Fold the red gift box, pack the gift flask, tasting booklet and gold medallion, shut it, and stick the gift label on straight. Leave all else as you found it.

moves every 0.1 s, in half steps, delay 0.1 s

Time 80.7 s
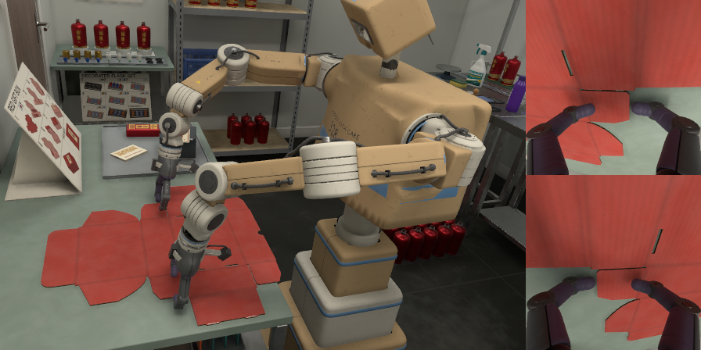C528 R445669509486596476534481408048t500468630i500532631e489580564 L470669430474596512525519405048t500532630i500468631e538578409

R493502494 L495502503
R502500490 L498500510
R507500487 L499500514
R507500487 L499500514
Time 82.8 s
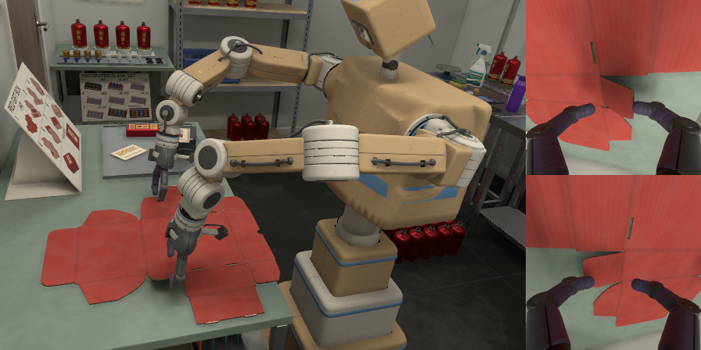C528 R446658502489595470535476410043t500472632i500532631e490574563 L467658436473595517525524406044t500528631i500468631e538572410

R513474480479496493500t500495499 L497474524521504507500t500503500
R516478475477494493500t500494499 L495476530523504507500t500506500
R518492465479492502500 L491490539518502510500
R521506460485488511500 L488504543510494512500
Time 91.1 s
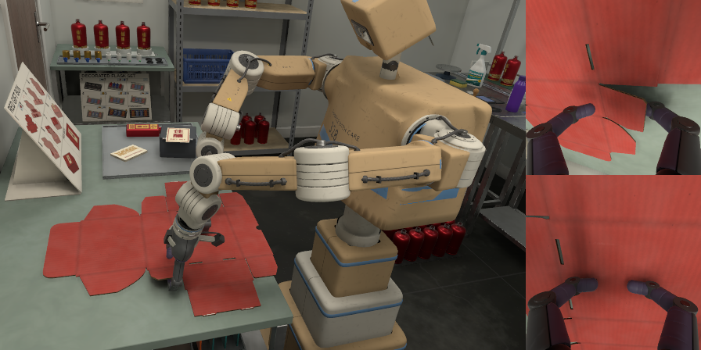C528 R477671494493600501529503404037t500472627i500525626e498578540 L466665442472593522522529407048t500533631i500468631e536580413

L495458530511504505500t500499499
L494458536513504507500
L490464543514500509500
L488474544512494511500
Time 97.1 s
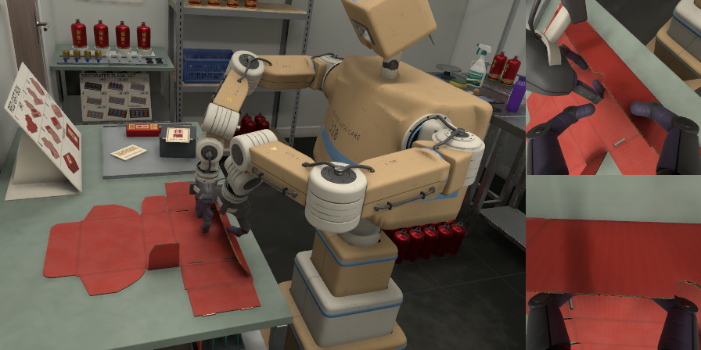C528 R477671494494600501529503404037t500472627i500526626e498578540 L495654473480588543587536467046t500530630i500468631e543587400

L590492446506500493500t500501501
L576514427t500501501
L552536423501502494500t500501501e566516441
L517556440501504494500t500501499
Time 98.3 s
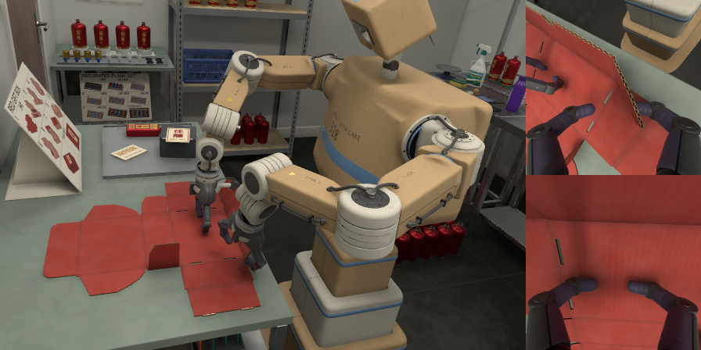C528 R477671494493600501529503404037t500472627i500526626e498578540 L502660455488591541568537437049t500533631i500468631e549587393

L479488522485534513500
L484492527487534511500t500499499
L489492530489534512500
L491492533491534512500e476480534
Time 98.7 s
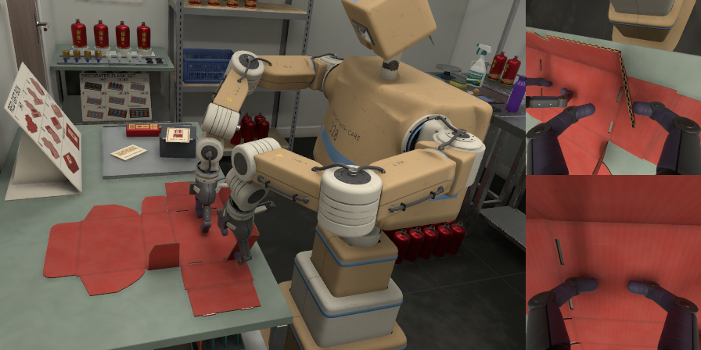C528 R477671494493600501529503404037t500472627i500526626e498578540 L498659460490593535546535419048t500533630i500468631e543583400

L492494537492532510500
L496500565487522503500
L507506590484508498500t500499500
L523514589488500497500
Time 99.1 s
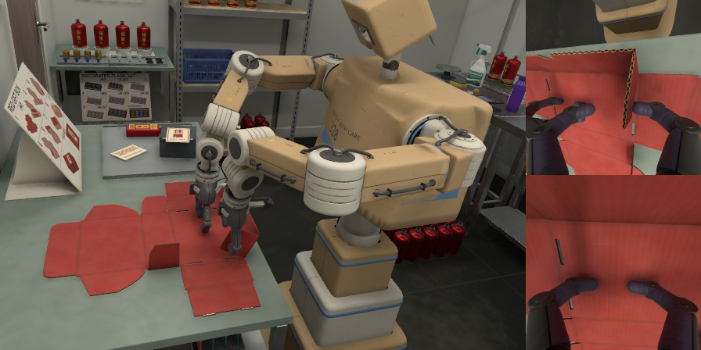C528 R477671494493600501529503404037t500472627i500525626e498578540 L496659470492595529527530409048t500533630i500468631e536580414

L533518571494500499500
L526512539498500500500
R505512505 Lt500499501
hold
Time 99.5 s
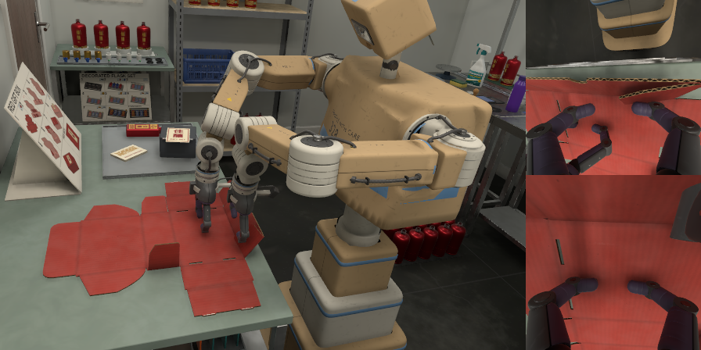C528 R477671494493600501529503404037t500472627i500526626e498578540 L501662482493597525528526408048t500532630i500468631e533582421

L502494500t500500501
L502472500t500500501
L502446500t500501501
L500434500t500501501e504440499
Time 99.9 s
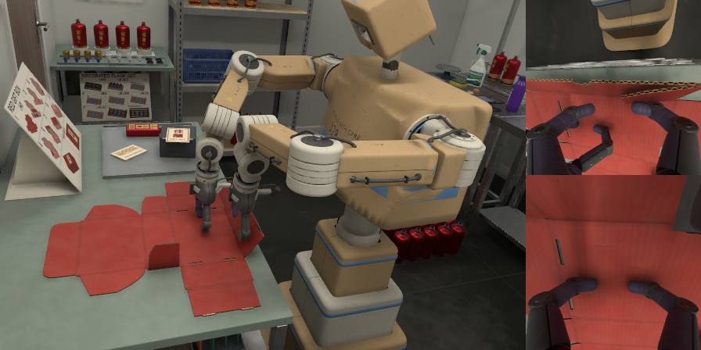C528 R477671494494600501529503404037t500472627i500526626e498578540 L501658482492597525528526408047t500532631i500468631e533579420

L502438502e506438501
L502460502t500500499
hold
hold
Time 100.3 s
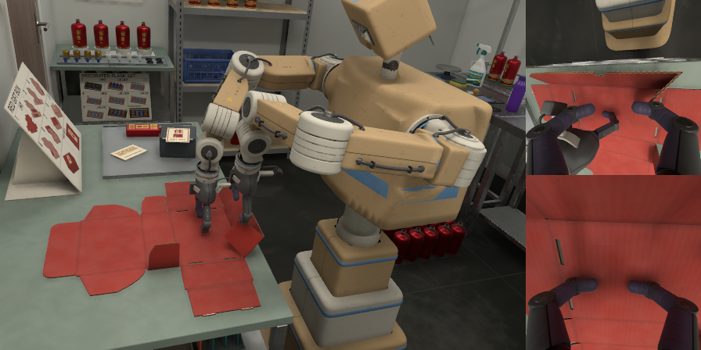C528 R477671494493600501529503404037t500472627i500526626e498578540 L501648482492597525528526408048t500533631i500468631e534571420

hold
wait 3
L500498500
hold
hold
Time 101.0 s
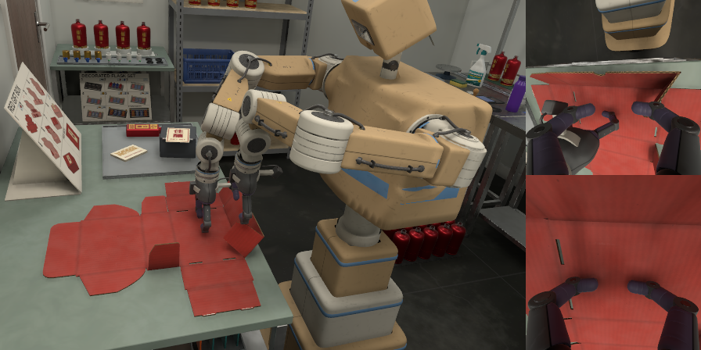C528 R477671494493600501529503404037t500472627i500526626e498578540 L501648482493597525528526408048t500533631i500468631e534571420

hold
R505508505 L502478502
R502500509 L500462502498500502500
R486472526495498505500 L492476500490500506500t500500499e500472516
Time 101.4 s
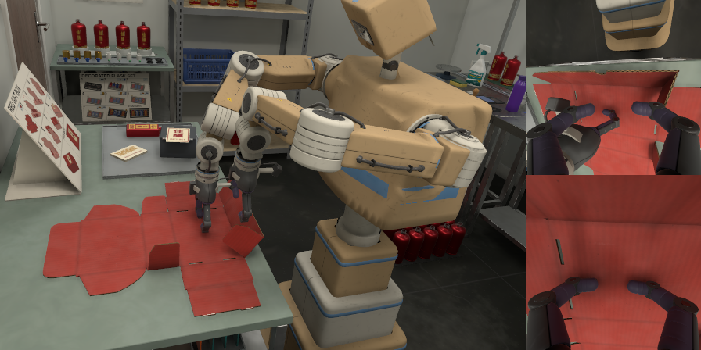C528 R477671494494600501529503404039t500471628i500527627e497578540 L501644482492597524528526407048t500533631i500468631e535568421

R466444542489498512500i500505504 L484502498483498511500e497472532
R444442551483498511500 L478516497480498514500e495478542
R429460554482498506500 L478522497478498516500e492492547
R418478554481496504500 L476530497476498517500e488506553
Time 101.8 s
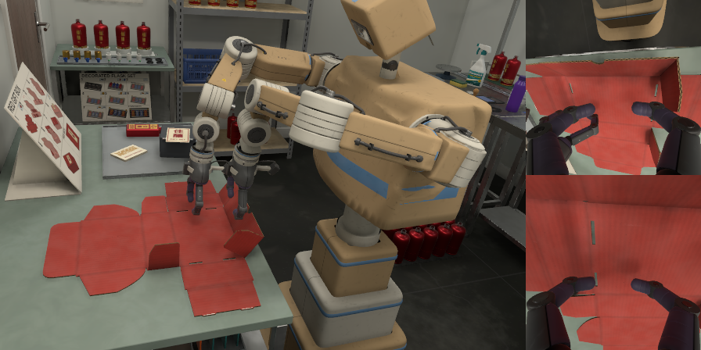C528 R466661504487599491530495405047t500468630i500531631e491571557 L496647481483598511527515405048t500533630i500468631e534564428

R415486553479496503500 L474542498476496517500
R419498550481498502500 L478558505479496514500
R427508543484498500500 L485572511483498513500
R444522529 L491576512488498510500
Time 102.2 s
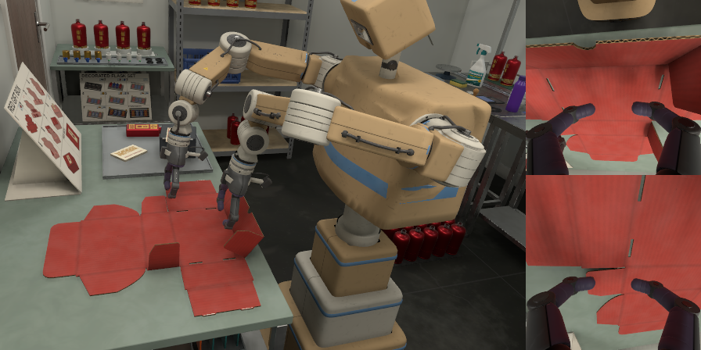C528 R448661514486596477532483407047t500468630i500531631e489573571 L490659481473596496528503404048t500533630i500468631e531570441

R461534518 L496572509490498506500
R482524508500500502500 L501554504495498505500
L502538500
L504520499
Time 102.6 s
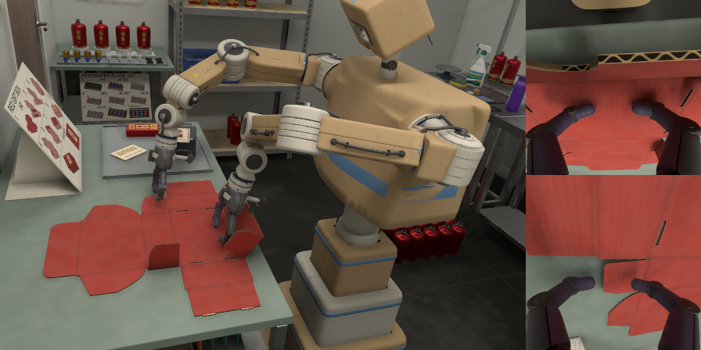C528 R442666517486596476533481407047t500468630i500531631e488577570 L489670483470595491530500404048t500533628i500468629e530578447

Lt500500502
hold
Li500499504
Lt500500504
hold
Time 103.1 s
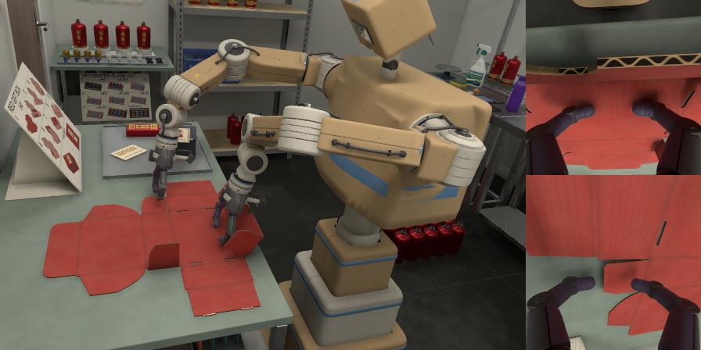C528 R442666517486596476533481407047t500468630i500531631e488578570 L489670483470595491530500404048t500533628i500468628e530578447

R503496497 Lt500499504i500499505
Lt500500504i500499505
Lt500500504i500499505
Lt500500504i500499505
Lt500499504i500498505
Lt500499505
R505504497 Li500498505
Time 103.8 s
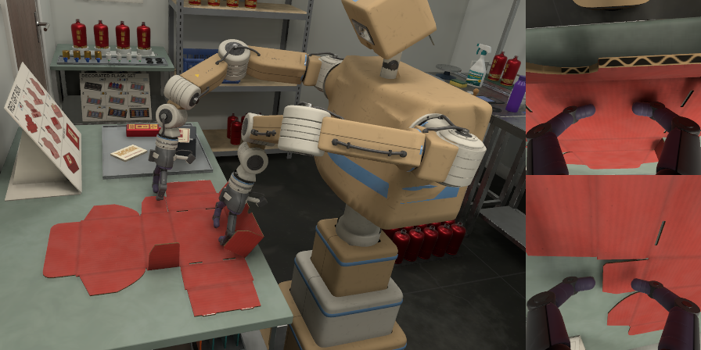C528 R442666517486596476533481407047t500468630i500531631e488578570 L489670483470595491529500404047t500533629i500468630e530578447

R504516493e501510488 Li500498505
R504520491e502508484 Lt500500504i500498505
R505510489e501506486
R507500487
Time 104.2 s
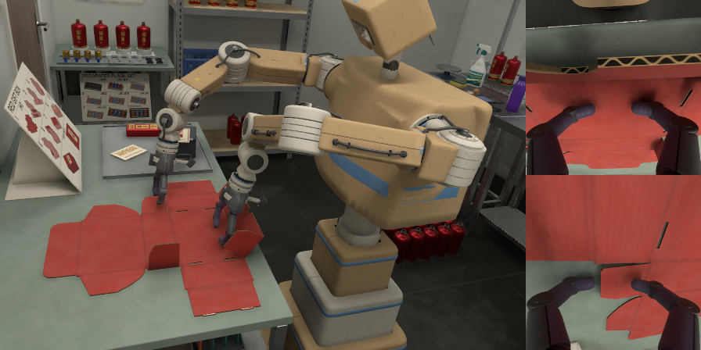C528 R443669516486596476532482407047t500468630i500531631e489579568 L489670483470595491530500404047t500532630i500468630e530578447

R508498483
R507496487 Lt500501504
R504492493
R503488495
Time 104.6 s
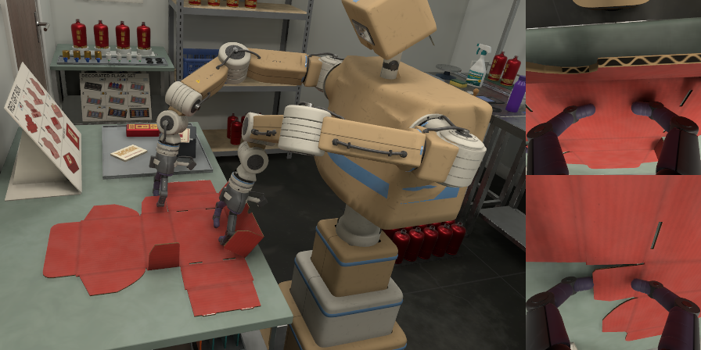C528 R444669513486596476532482407049t500466630i500531631e489579566 L489670483470595491530500404047t500532630i500468631e530578447

R503484495 Lt500501503i500497504
R504482493
R504480493t500503500 Li500496504
R504478491498498500500
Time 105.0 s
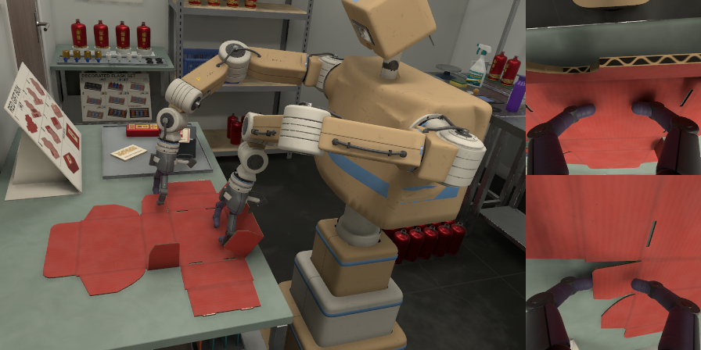C528 R444666513486596476532482407049t500466630i500531631e489577566 L489670483470595491530500404047t500533630i500469630e530578447

R507476489496498499500t500504499
R507474489492498498500t500504499
R507472487491498496500 Lt500500503
R507474485491498496500 Li500495505
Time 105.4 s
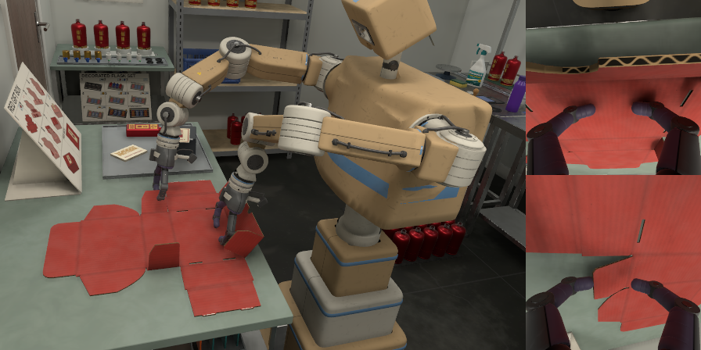C528 R444662511487595472533478408048t500467630i500531631e489575568 L489670483470595491529500404047t500532630i500468630e530578447

R508472483487496495500t500503500
R508472481483496494500
R509474479483496494500
R512478474482496496500 Lt500500502
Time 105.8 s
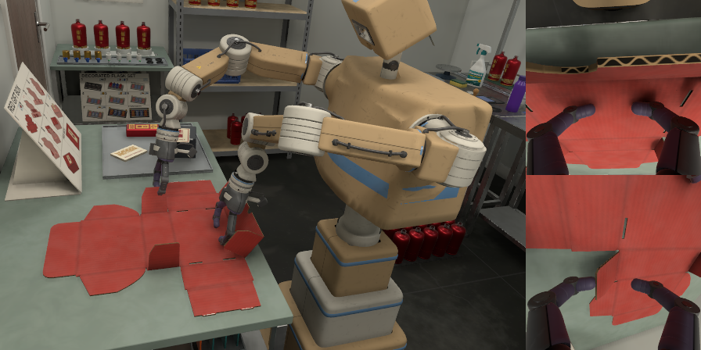C528 R445656507491592463534468412046t500469630i500531631e489574572 L489670483470595491529500404047t500532630i500468630e530578447

R513482468482496498500t500500501 Lt500499502
R518492455485498503500t500499501
R524506438492498510500 Li500495505
R529518425495498513500t500499501
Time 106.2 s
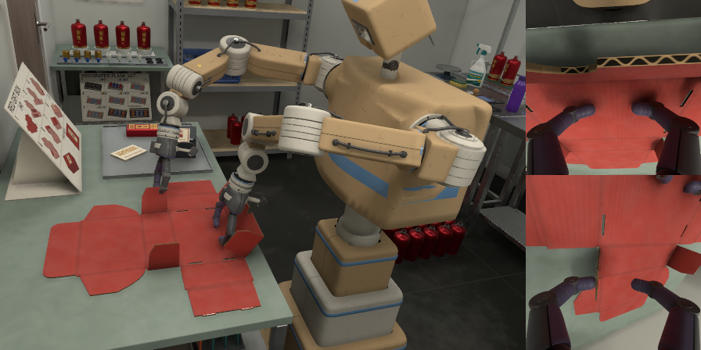C528 R448654499491588453536459417046t500468631i500531631e488576573 L489670483470595491529500404047t500532630i500468630e530578446

R527528424494498507500 Li500494504
R522536439494500501500e504528456
R516542454t500499500 Li500494505
R510532475 Lt500499502
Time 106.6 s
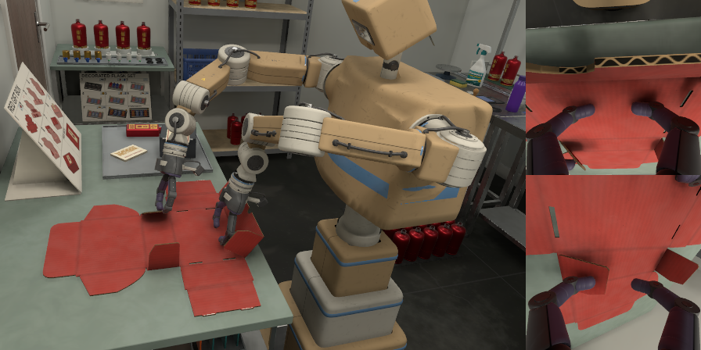C528 R453661485488586450539457418047t500467632i500531631e489582563 L489670482470595491529501404047t500532629i500468630e530578447

Rt500499501
R502502500
R504502501t500500501 Lt500498503
R502484502502500500500
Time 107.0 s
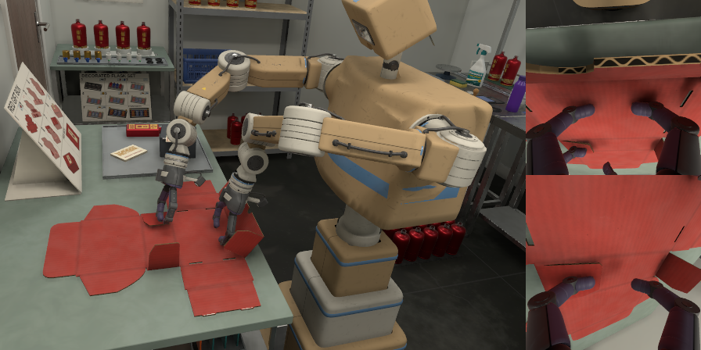C528 R453664483488585449539457418047t500467632i500531631e489583562 L489670482470595491529501404047t500532629i500468630e530578446

R497452505506502501500
R490424506507502504500
R490414508509504504500t500500499 Li500495506
R494432507510502502500t500500498
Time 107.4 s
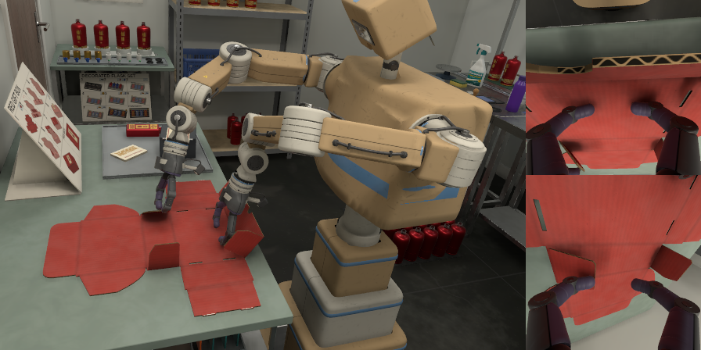C528 R452651484485587454538462416048t500467632i500531631e490574562 L489670482470595491529500404047t500531630i500467630e530578447

R497468503
Rt500500499
hold
hold
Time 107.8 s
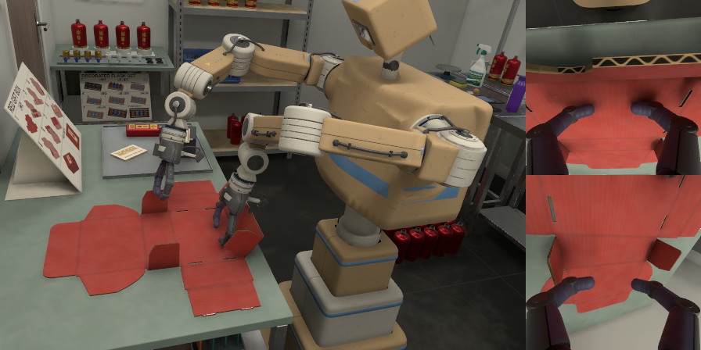C528 R451647484485589456538464415048t500467630i500531631e490571560 L489670482470595491529501404047t500531630i500467630e530578446

hold
Li500496505
R502500502
hold
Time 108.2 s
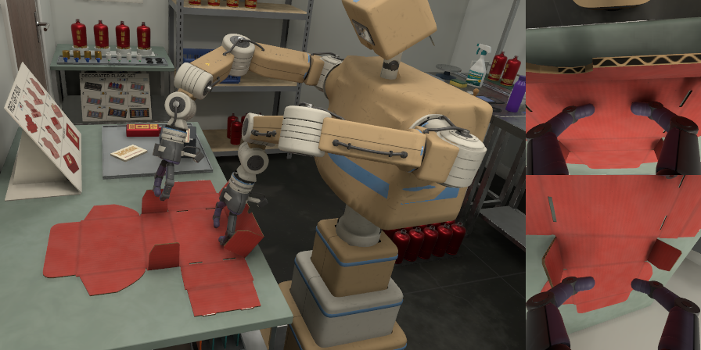C528 R451647485485589456538464415048t500467630i500531631e490572561 L489670482470595491529501404047t500531630i500467630e530578446

hold
hold
R491500521512504503500t500511500i500490500 Lt500499502i500496506
R483502541525508508500t500504500i500494498
R478502551531510509500i500496500
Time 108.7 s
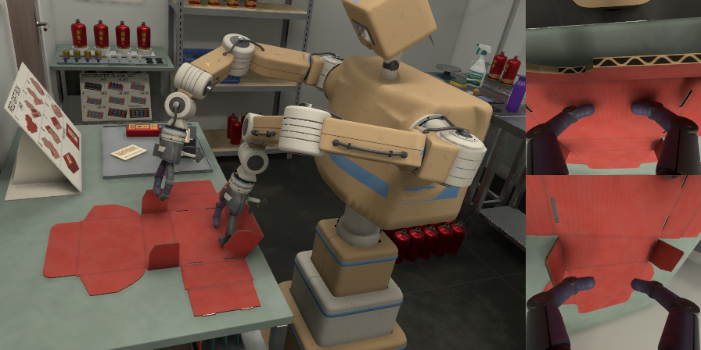C528 R450648488483591462537470412038t500473630i500527631e491570559 L489670482470595491529501404047t500531630i500468630e530578446

R478502551531510509500t500504500i500495500
R481504549531510509500t500505500i500496501
R482506545531510509500
R485520531521508507500t500500499i500497499
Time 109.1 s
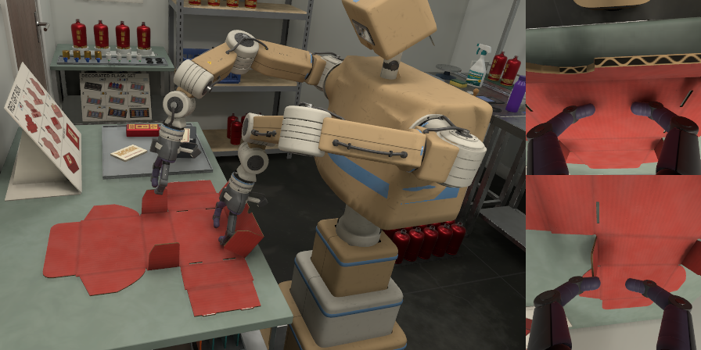C528 R445649499476596484532492406029t500476630i500522631e494568551 L489670482470595491529501404047t500531630i500468630e530578446

R491534514512504503500t500506497i500489495 Li500495505
R495544505t500502500i500499500 L504520501498500498500
R498542502t500503499i500495498
R500526500t500498502i500505503
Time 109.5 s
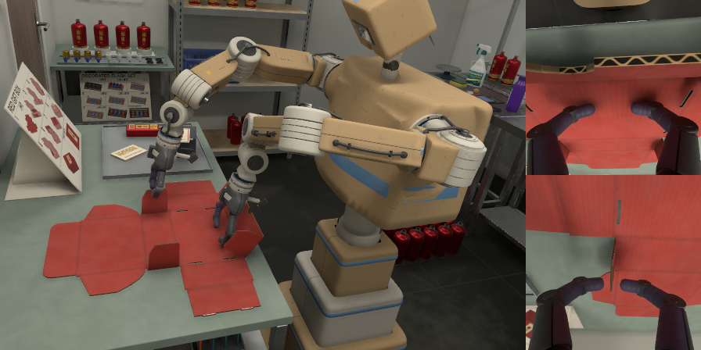C528 R443657502474596492529500404020t500480629i500517629e494574547 L489670482470595492529501404047t500531630i500468630e530578446

R502508500500500502500i500504502
hold
hold
Rt500507500i500495500
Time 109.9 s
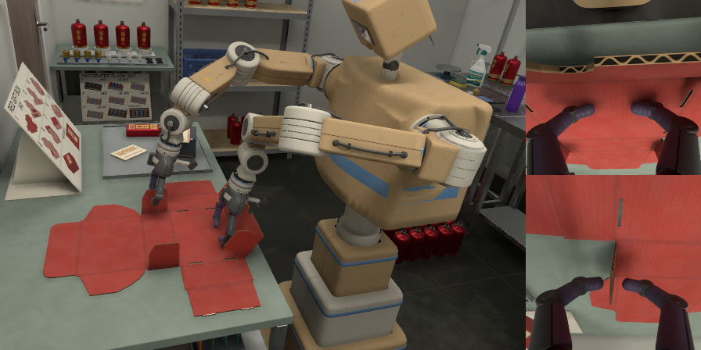C528 R443659502473596492529500404025t500478630i500520631e494574548 L489670482470595492529501404047t500531630i500468630e530578446

Ri500495500
Ri500495500
Rt500503500i500495500
Rt500502500i500495500
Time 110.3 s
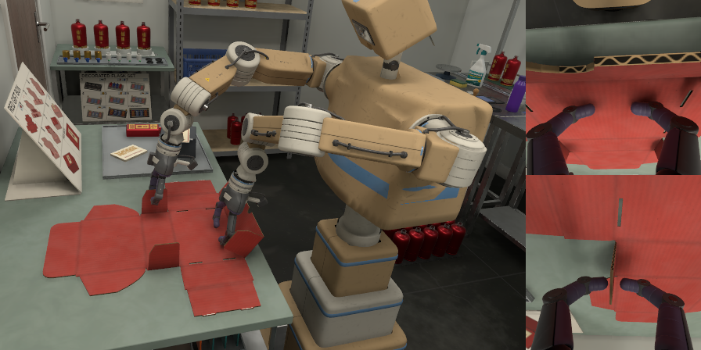C528 R443659502473596492529500404013t500485630i500515631e494574548 L489670482470595492529501404047t500531630i500468630e530578446

Rt500502500i500495500 Li500494505
Rt500503500i500495500
Rt500504500i500495500
Rt500504500i500495500
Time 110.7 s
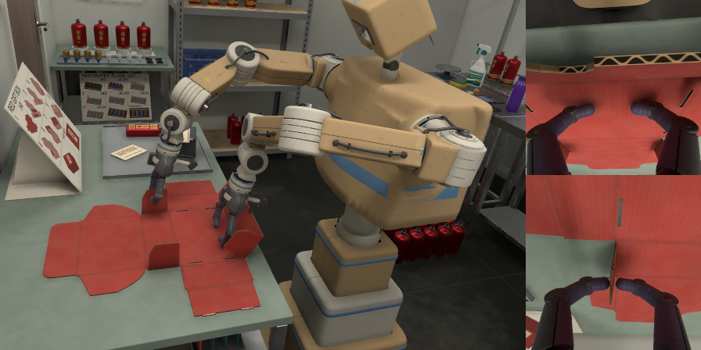C528 R443659502473596492529500404005t500488631i500510631e494574548 L489670482470595492529501404047t500531630i500468630e530578446

Rt500504500i500495500
Rt500501498i500497498
Rt500505495i500491493
Rt500509493i500485489
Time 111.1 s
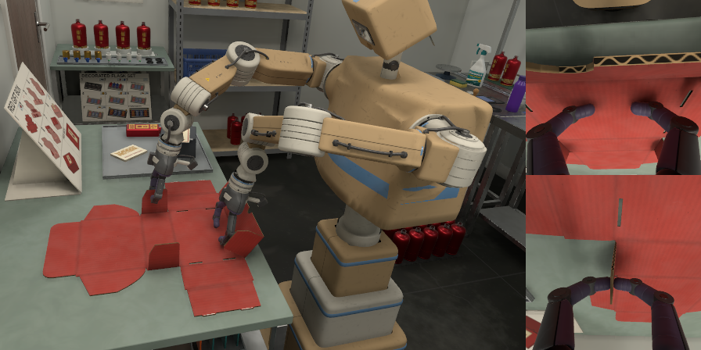C528 R443659502473596492529500404000t500490630i500506630e494574548 L489670482470595492529501404047t500531630i500468630e530578446

Rt500510493i500484489
Rt500511493i500483489
hold
hold
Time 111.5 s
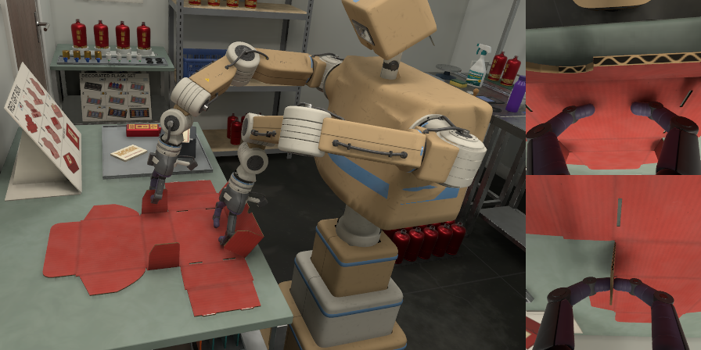C528 R443659502473596492529500404000t500492629i500506630e494574548 L489670482470595492529501404047t500531630i500468630e530578446

L504520501
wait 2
R515488505499500496500e498482510
R530478511498498491500
R540478515498498491500
R544484516496498491500
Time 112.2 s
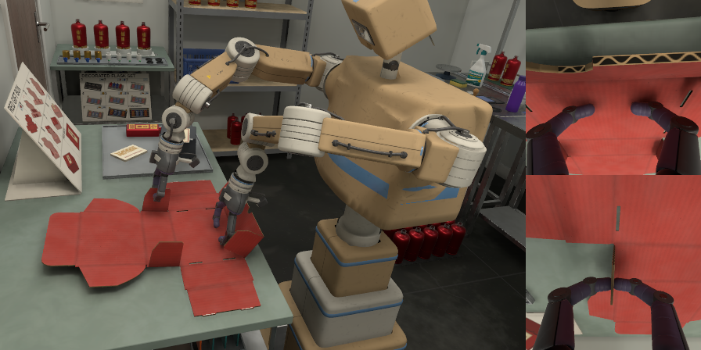C528 R446657503477597490530498405000t500492630i500506631e493570552 L489670482470595492529501404047t500531630i500467630e530578446

R547490517496498489500
R547496517497498487500 Li500495506
R546502514499498487500
R546508514498500489500
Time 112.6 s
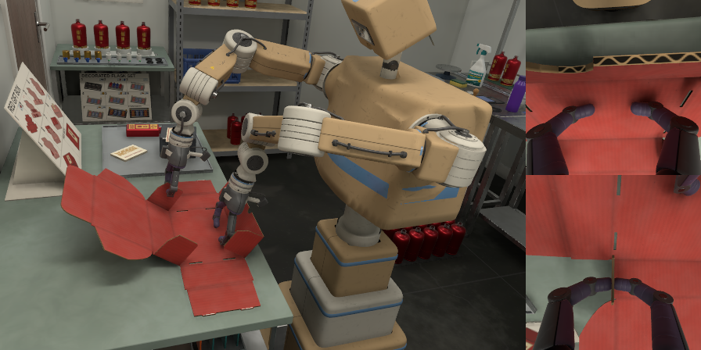C528 R455656506483598487531493405000t500492630i500506631e491568560 L489670482470595492529501404047t500531630i500468630e530578446

R546516514496500489500
R544520514497498487500t500510494i500483487
R540526513497498487500
R537528510496500489500
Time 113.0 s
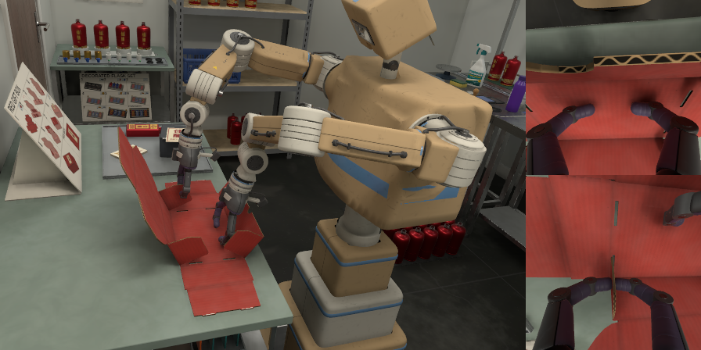C528 R463659508490598485531488406000t500492630i500506631e490571565 L489670482470595492529501404047t500531630i500468630e530578446

R525518508497500493500 Li500494506
hold
Lt500498502
hold
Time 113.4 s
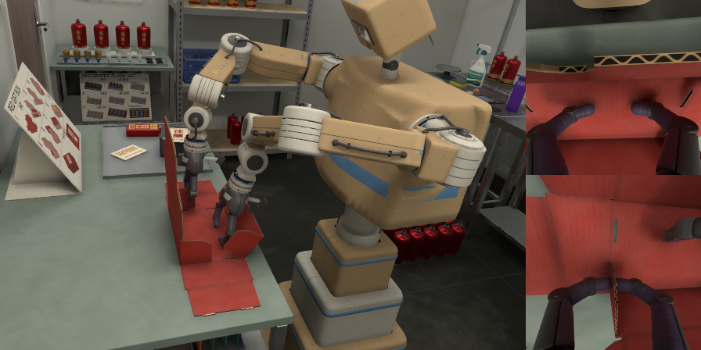C528 R466662509494598483530486406000t500491630i500506630e489572567 L489670482470595492529501404047t500531630i500468630e530578446

L504514501
L504482499
R508500502 L504446499t500499502
L502418498t500502500i500498501
